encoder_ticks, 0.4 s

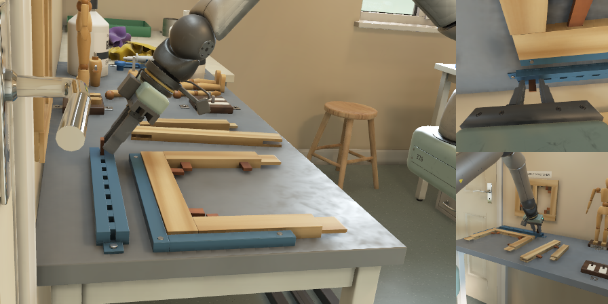R joints 18 48 19 92 -51 11 38, 735 -49 820, 58 1 -82, 0 100 0, 28. Torso joints 456. Camera 799 856 1121, -27 -91 -32, -96 26 9
2258,2589,2268,3094,1463,2169,2486,28,456

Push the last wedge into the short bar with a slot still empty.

2254,2596,2263,3088,1463,2168,2487,0,456
